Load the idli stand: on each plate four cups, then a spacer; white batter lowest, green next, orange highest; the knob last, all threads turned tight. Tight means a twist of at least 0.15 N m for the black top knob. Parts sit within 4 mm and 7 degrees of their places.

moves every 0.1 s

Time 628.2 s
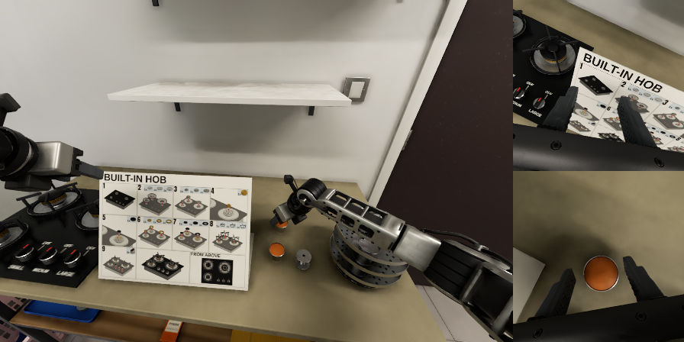C531 R523623370473587542584500555064e586573294 L410553335490571570599500514053e374530240

R501516500
R500512500
hold
R499502500
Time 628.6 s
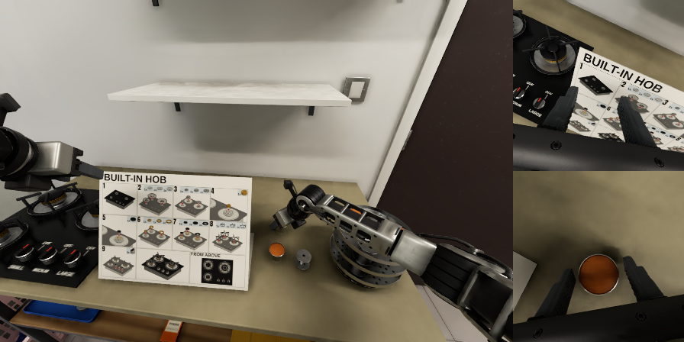C531 R523627371473587542584500555064e585574293 L410553335490571570599500514053e374530240

hold
hold
R501500500500500500460
R501500500500500500460
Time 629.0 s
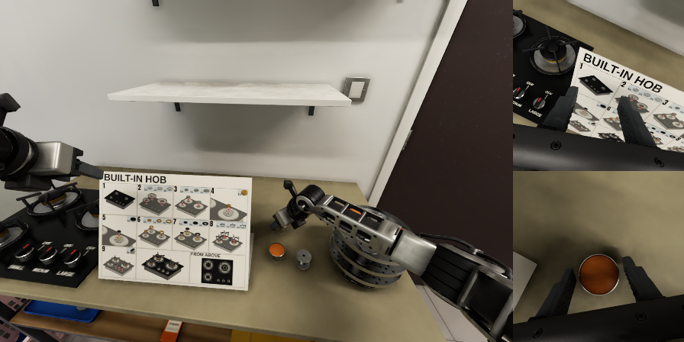C531 R523627371473587542584500555048e585575293 L410553335490571570599500514053e374530240

R500500500500500500460
R500500500500500500490
R500499500500500500490
R500492500500500500490
R500484499500499500500
